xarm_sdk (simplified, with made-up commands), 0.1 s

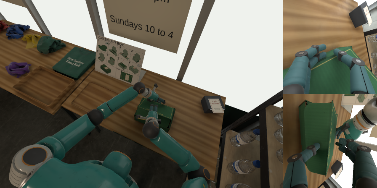R 489 -19 167, 68 19 -70, 68 19 71, 49, tips 0 -35 146, 12 31 147, -12 31 147. L 636 -31 86, 35 -58 -74, -27 -82 51, 18, tips 0 18 146, 12 -18 147, -12 -16 147. Base. Camera 128 -106 904, 51 23 -83, 44 -90 2
right.set_servo_cartesian([488.8, -19.4, 167.1, 134.8, 0.0, 105.4])
right.set_gripper_position(334)
right.move_thumb(0.0, -35.4, 145.7)
right.move_index(11.5, 31.3, 147.0)
right.move_middle(-11.5, 31.1, 146.9)
left.set_servo_cartesian([636.5, -30.9, 85.5, 145.6, -26.0, -1.6])
left.set_gripper_position(123)
left.move_thumb(0.0, 18.4, 145.5)
left.move_index(11.5, -17.6, 146.7)
left.move_middle(-11.5, -16.2, 146.6)
base.move(0.0, 0.0, 0.0)

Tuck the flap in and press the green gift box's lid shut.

right.set_servo_cartesian([496.0, -20.3, 180.3, 133.2, -0.1, 105.4])
right.set_gripper_position(335)
right.move_thumb(0.0, -34.6, 146.0)
right.move_index(11.5, 32.1, 147.1)
right.move_middle(-11.5, 31.8, 146.9)
left.set_servo_cartesian([635.5, -31.9, 84.5, 145.6, -25.8, -1.3])
left.set_gripper_position(115)
left.move_thumb(0.0, 18.3, 145.2)
left.move_index(11.5, -17.8, 146.5)
left.move_middle(-11.5, -13.5, 145.9)
base.move(-0.1, -0.1, 0.0)
